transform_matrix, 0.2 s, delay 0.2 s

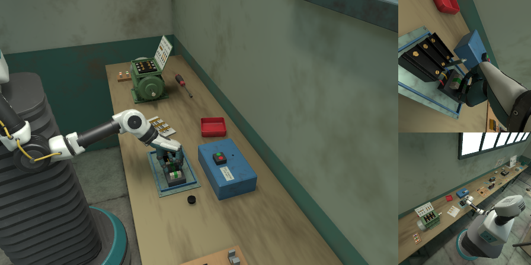R 461 -372 50, -7 -36 -93, 98 -19 0, 18, tips 15 24 124, 16 70 125, 6 44 69, -10 40 61, -21 39 55. Base. Camera 191 -1047 747, 39 70 -60, 87 -50 -1
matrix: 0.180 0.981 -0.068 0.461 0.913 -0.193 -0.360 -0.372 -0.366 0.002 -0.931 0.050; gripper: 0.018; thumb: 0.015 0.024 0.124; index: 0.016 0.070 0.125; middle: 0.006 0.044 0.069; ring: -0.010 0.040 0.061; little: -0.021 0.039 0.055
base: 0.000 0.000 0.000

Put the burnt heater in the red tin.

matrix: 0.167 0.984 -0.066 0.462 0.913 -0.179 -0.367 -0.372 -0.373 0.001 -0.928 0.071; gripper: 0.003; thumb: 0.019 0.061 0.109; index: 0.021 0.033 0.109; middle: 0.006 0.044 0.064; ring: -0.010 0.040 0.058; little: -0.021 0.039 0.053
